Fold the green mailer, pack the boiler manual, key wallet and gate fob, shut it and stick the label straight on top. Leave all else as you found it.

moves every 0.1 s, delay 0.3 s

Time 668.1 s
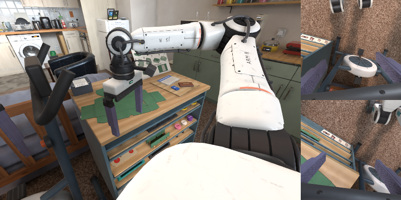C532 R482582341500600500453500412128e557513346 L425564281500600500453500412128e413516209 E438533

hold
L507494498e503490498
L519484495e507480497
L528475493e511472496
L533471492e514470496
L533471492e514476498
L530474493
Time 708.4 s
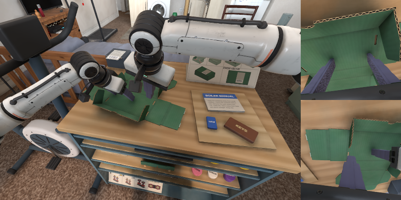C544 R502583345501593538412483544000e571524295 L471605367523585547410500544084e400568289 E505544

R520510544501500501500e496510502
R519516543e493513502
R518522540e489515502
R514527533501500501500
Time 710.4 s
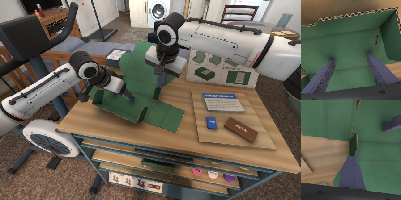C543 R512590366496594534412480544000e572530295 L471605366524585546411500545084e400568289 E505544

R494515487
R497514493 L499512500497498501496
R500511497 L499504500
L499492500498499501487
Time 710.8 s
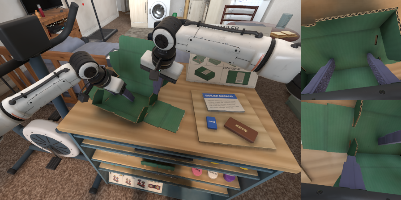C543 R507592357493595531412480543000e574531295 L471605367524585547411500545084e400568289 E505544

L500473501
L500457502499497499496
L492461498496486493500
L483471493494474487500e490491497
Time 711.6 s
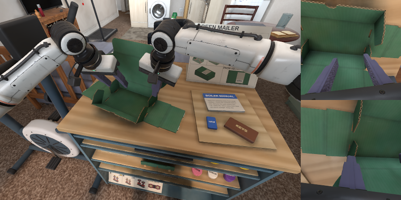C544 R506592356493595530412480543000e574531295 L465585363521586547402518511067e398561290 E505544

L476491488492464482500
L476492488492465482500
L477495489491466482500
L480500492489468483500
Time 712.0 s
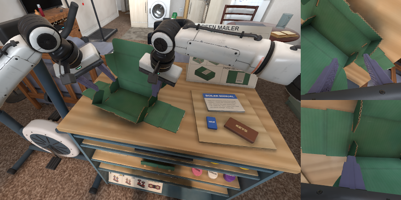C544 R506592355493595530412480543000e574531295 L454580357520585548421543457067e392564284 E505544

L489512498488479488500
L497521504488492494500
L501516505493498497500
L501506502498500499500
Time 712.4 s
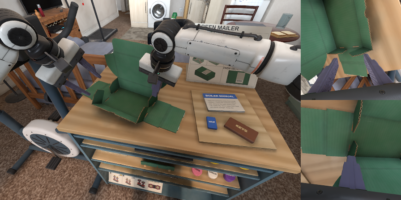C544 R506592356493595530412480543000e574531295 L446581354521588544460548422067e390566281 E505544

hold
hold
hold
hold
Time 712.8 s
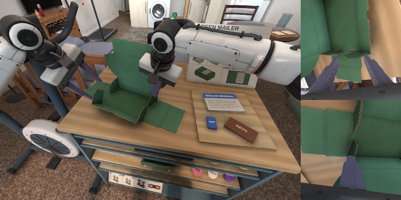C544 R506592355493595530412480543000e574531295 L446585355522590538462544419067e391567282 E505544

L500501502
L500501503
hold
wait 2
L503504505496501501500
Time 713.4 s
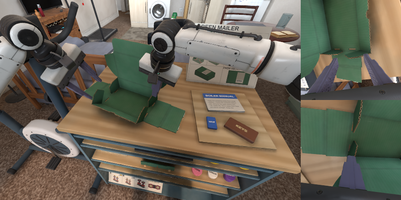C544 R506592355493595530412480543000e574531295 L446585355522590538462544419067e391567282 E505544

L505507510493501502500
L505508512494501502500
L505507512495500502500
L506505513494500502500
L507506514493501504500e516484518
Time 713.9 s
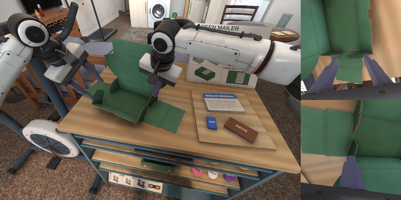C544 R506592355493595530412480543000e574531295 L447586357521592533461539417067e395566285 E505544

L507508515491501505500e517478519
L507511516490500505500e524481520
L508513516489500506500
L507515514488501506500
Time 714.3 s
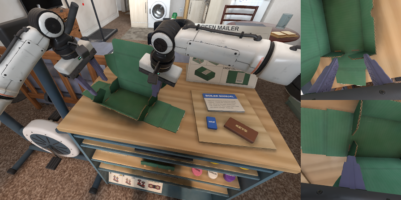C543 R506593356493595531412480543000e574531295 L450587363517596522458527414066e404558295 E505544

L506516512489501506500
L504516511492500505500
L503515506496499503500
R502506501 L501514502499499501500
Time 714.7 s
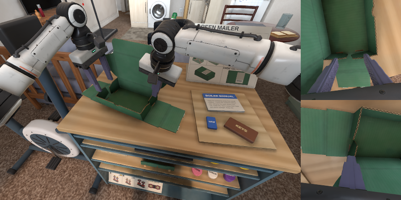C543 R506592356493595530412480543000e574531295 L452590369510599506455510411066e416551302 E505544

R501496501 L500515501
R501484498500501498500 L500515500499500501495
R509478487502502495500
R521481477505502492500e520480493
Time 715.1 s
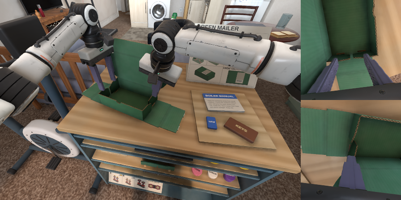C543 R506592356493595530412480543000e574531295 L454592372506600499455502411067e425547306 E505544

R531494473506502490500e524484492
R536504472505501489500e524492492
R538511474504501488500e522495492
R539515476504501488500 L499514498
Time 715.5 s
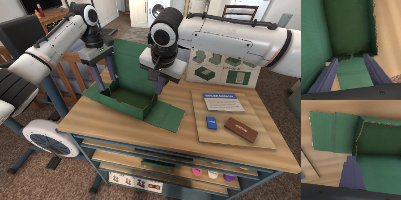C543 R513584348502593536412485544000e581524293 L454592372506600500455503411063e424547305 E505544

R535521478503501489500 L499515498
R529526482501501491500 L499517497
R519526489500501495500 L499518497
R510523496 L499519497
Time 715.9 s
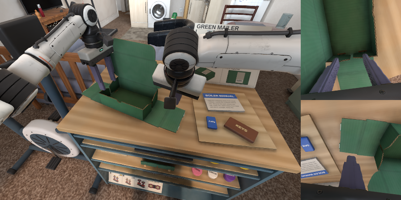C543 R527588338517589543411495545000e588522290 L454592372507600500455503411062e424547305 E505544

R504514499 L499520497
R501506500
hold
hold
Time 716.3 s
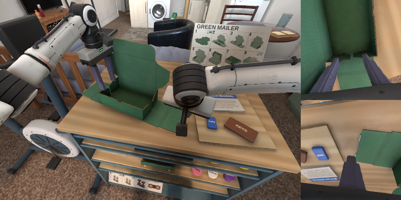C543 R536598332524586544411501545000e593527289 L454592372507600501455503411062e423547305 E505544

hold
hold
R499501503
R499502504
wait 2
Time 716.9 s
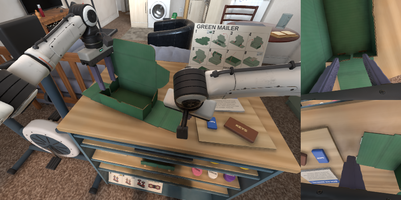C543 R537599332524587544411502546000e593527289 L454592372507600501455504411062e423548305 E505544

hold
R500508501
R500516501e499503501
R499516501e497505502
